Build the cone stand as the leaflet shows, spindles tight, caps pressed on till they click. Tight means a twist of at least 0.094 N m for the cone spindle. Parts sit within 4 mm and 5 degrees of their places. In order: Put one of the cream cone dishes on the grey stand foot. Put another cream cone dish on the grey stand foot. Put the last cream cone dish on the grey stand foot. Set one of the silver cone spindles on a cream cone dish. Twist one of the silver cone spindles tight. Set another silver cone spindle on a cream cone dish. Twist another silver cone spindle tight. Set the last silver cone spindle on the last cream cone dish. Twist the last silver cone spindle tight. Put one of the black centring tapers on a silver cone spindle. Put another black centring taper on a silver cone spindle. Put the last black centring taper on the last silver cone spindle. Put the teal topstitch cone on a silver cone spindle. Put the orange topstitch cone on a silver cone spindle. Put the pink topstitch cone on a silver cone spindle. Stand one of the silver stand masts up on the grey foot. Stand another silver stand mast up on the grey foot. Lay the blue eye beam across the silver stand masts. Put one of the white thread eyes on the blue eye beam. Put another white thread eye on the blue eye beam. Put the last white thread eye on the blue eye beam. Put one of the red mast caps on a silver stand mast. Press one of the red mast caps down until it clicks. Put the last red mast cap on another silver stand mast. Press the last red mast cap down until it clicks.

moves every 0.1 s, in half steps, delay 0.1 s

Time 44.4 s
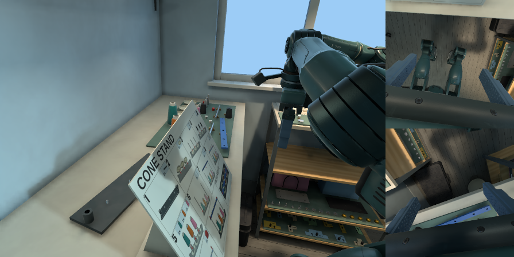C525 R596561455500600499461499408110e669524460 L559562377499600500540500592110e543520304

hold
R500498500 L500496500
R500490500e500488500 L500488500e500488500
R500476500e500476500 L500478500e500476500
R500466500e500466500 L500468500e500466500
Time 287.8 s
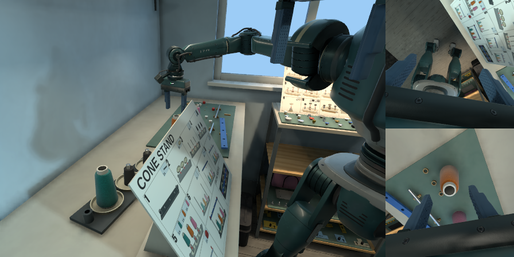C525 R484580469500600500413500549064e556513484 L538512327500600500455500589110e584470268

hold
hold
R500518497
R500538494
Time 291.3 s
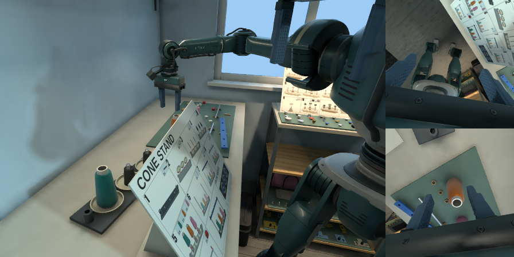C525 R479574456500600500413500549058e549514481 L538512327500600500455500589110e584470268

R524524557
R516526539
R509526519
R503516506
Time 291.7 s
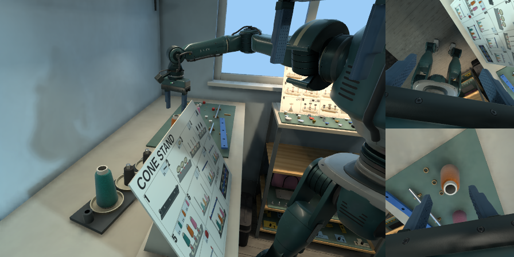C525 R484580468500600500413500549064e556511484 L538512327500600500455500589110e584470268

hold
hold
R499518499
R498538496
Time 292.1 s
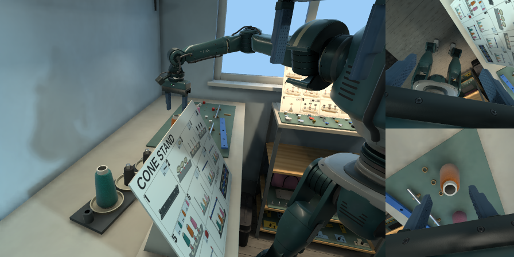C525 R484582469500600500413500549064e556511484 L538512327500600500455500589110e584470268

R498550496
R499552499
R500544500
R500536500
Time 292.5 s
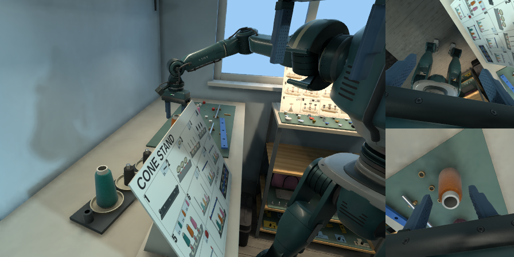C525 R484592468500600500413500549064e553512483 L538512327500600500455500589110e584470268

R500520500
hold
hold
R500500500500500500468
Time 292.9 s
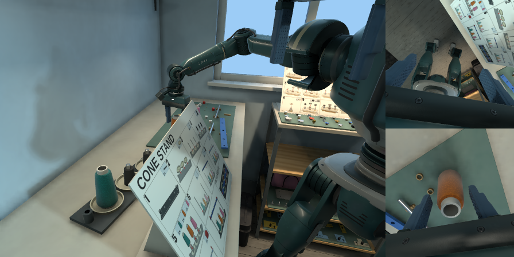C525 R484596468500600500413500549064e552513482 L538512327500600500455500589110e584470268

R500500500
hold
hold
hold
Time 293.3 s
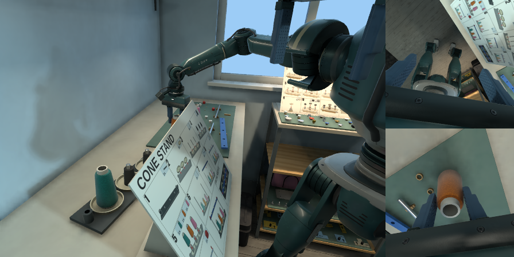C525 R484596468500600500413500549044e552513482 L538512327500600500455500589110e584470268

hold
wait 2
R500476500
R499450499
R497424492
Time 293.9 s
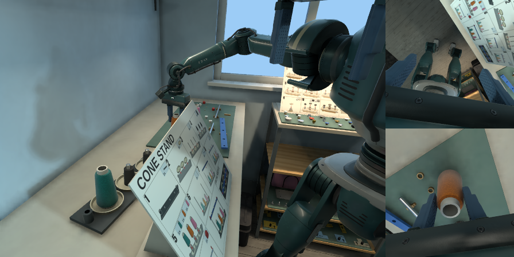C525 R484594468500600500413500549044e552512482 L538512327500600500455500589110e584470268

R492410479e512504505
R480416457
R470434432
R463460413500500500500
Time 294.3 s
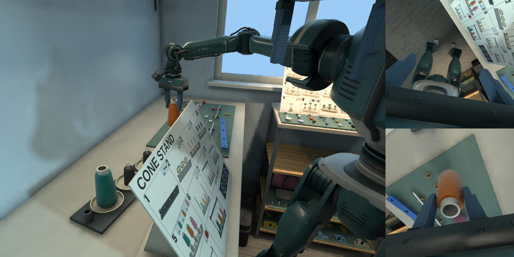C525 R481575462500600500413500549044e554513483 L538512327500600499455500589110e584470268

R459482406
R457494401
R456496400
R457496399
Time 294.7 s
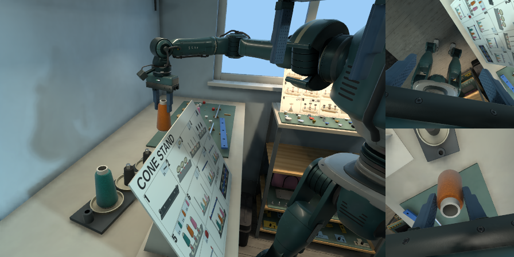C525 R474571444500600500413500549044e541516477 L538512327500600499455500589110e584470268

R457498399499500501500
R459498400
R457498401
R459496400
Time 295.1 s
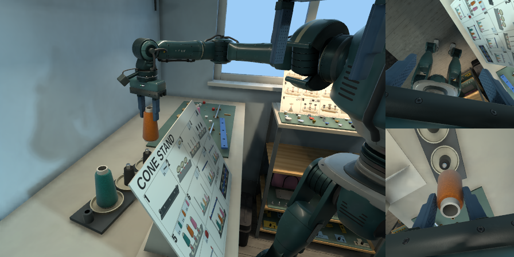C525 R464571420500600500413500549044e526520466 L538512327500600499455500589110e584470268

R459496400
R460496404e450498424
R464498415e457500426
R473506440e470506443
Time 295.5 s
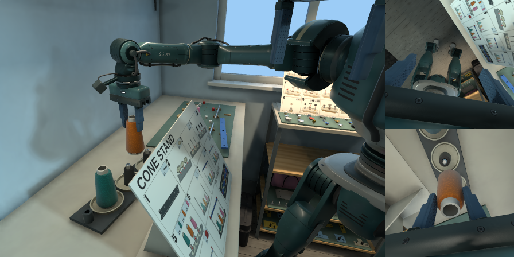C525 R455570400500600500413500549044e513522449 L538512327500600499455500589110e584470268

R486518465e486506468
R494514486
hold
hold
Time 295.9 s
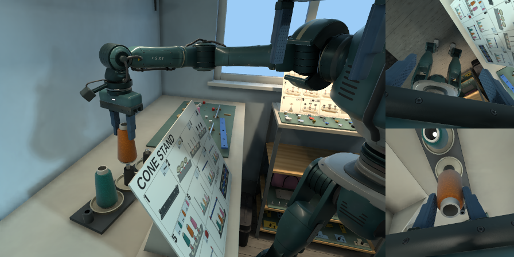C525 R452573393500600500413500549044e509523441 L538512327500600499455500589110e584470268

hold
R500508497
R500518497
R500520497
R500516500
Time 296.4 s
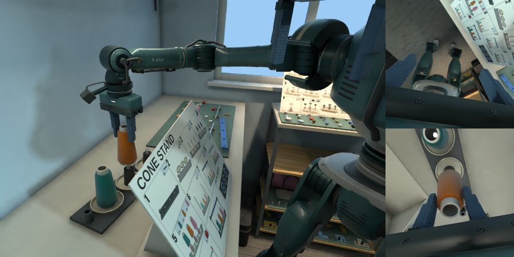C525 R452574392500600500413500549044e509524440 L538512327500600500455500589110e584470268

R500520500
R500528500
R500540500
R501550501
